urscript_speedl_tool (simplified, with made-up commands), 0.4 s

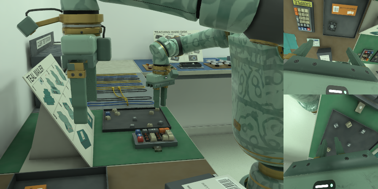R 69 335 1063, -1 100 -1, -74 -2 -68, 25. L -96 151 479, 0 100 0, -3 0 100, 110. Base. Camera 408, 0 27 96, 100 0 0

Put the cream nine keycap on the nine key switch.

right: speedl(in_tool([-0.169, -0.129, 0.037, -0.01, 0.01, 1.54]), a=5)
right: rq_move(197)
left: speedl(in_tool([0.000, 0.000, 0.000, 0.00, 0.00, 0.00]), a=5)
left: rq_move(0)
set_base([0.000, 0.000, 0.000])
